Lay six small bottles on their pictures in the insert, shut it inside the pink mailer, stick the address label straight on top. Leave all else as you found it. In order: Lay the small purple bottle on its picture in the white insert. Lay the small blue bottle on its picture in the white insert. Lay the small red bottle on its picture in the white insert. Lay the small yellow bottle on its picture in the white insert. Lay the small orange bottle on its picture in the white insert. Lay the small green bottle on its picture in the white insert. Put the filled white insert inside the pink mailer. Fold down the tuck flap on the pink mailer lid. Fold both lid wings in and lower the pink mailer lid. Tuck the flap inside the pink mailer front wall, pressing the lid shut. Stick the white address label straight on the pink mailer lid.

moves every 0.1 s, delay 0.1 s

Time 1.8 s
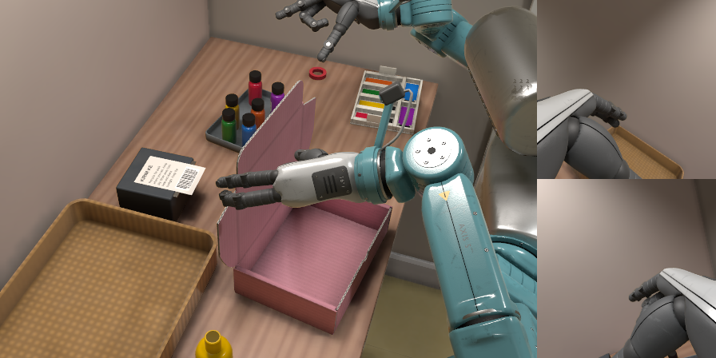C544 R519663503422542455443481580072t515488623i516605624m506544574e592694558 L501653407450553569583506555096t515512623i521394624m504394625e560654321

B496559426
B496557429
B496552435
B496545443
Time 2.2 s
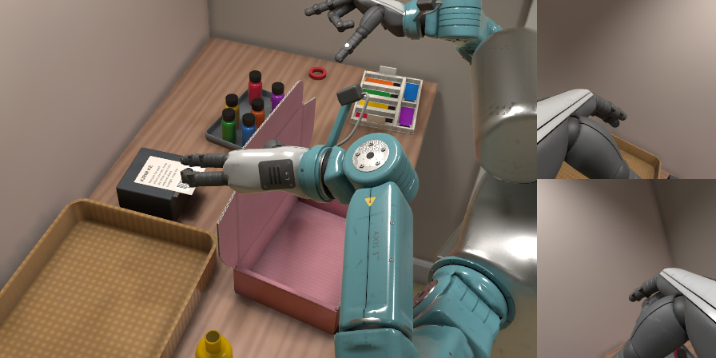C544 R529663503414542473462481591072t515488623i516605624m506544574e613694541 L491653414467553578593506536096t515512623i521394624m504394625e529654317

B497537453
B498527466
B498516480
hold
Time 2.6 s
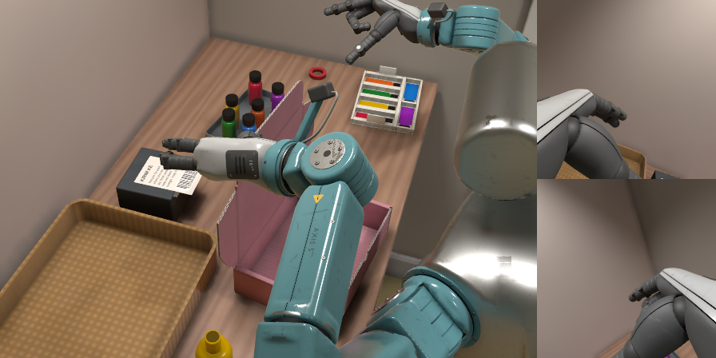C544 R535663503411542484474481595072t515488623i516605624m506544574e624694528 L485654420477553582597506523096t515512623i521394624m504394625e508654319

hold
hold
hold
hold
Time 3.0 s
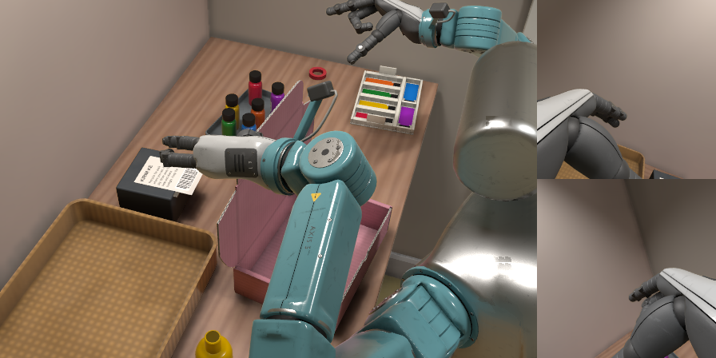C544 R535663503411542485475481595072t515488623i516605624m506544574e625694527 L485653420477553582597506523096t515512623i521394624m504394625e507654319

hold
R492507506500500494500t500501500i499499500
R484515513500501488500t500506501i499494501
R475524519501501485500t500512501i500489501
R469529523501501485500t500515501i500486501
